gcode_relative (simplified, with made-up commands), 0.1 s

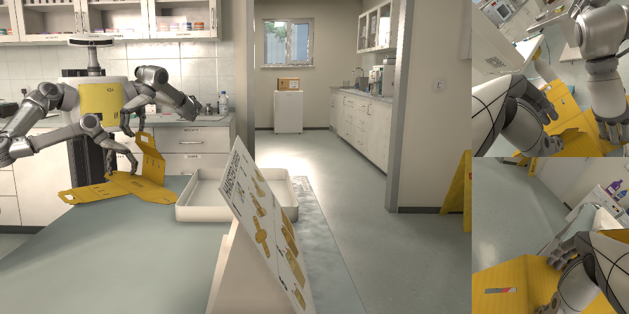R 511 -87 838, 4 -3 -100, 54 84 -1, 69, tips 12 8 134, 25 93 136, 7 94 135, -11 94 131. L 625 -70 1015, -3 4 -100, -3 100 5, 27, tips 14 -24 134, 24 -66 135, 6 -68 135, -11 -66 131. Base. Camera 1968 -654 1236, -76 61 -22, 63 78 -2

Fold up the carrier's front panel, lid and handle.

T1 G91 G1 X-0.1 Y0.4 Z0.1 A0.0 B0.0 C0.0 S70.0
T2 G91 G1 X-0.1 Y1.7 Z2.0 A-0.6 B-0.1 C0.0 S47.9
T2 M100 (thumb) -0.6 2.7 -0.4
T2 M100 (index) 0.6 -3.0 0.3
T2 M100 (middle) 0.0 -3.2 0.0
